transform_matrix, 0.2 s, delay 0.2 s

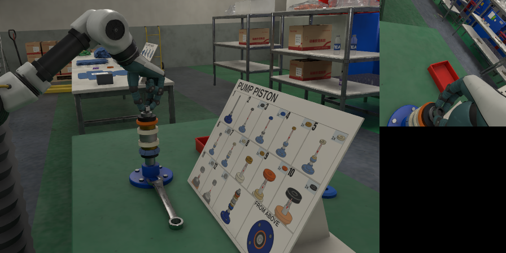R 497 -294 1008, -1 -1 -100, 90 43 -1, 12, tips 15 34 124, 23 61 125, 6 60 124, -9 40 59, -21 40 53. Base. Camera 265 -1150 1209, 36 89 -29, 92 -39 -4
matrix: -0.432 0.902 -0.007 0.497 0.902 0.432 -0.007 -0.294 -0.004 -0.009 -1.000 1.008; gripper: 0.012; thumb: 0.015 0.034 0.124; index: 0.023 0.061 0.125; middle: 0.006 0.060 0.124; ring: -0.009 0.040 0.059; little: -0.021 0.040 0.053
base: 0.000 0.000 0.000

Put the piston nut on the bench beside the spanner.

matrix: -0.944 0.329 -0.005 0.497 0.329 0.944 0.004 -0.292 0.006 0.002 -1.000 1.008; gripper: 0.000; thumb: 0.017 0.048 0.118; index: 0.022 0.054 0.122; middle: 0.006 0.055 0.122; ring: -0.009 0.041 0.057; little: -0.021 0.040 0.052
